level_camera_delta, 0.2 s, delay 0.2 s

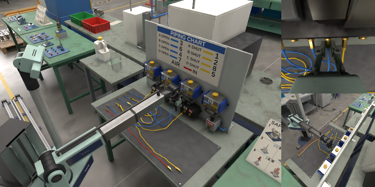R 238 1060 1177, 20 96 18, 65 0 -76, 16. Base. Camera 1125, -3 61 80, 100 4 0

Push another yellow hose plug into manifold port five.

R497495497500501500512 B500500500
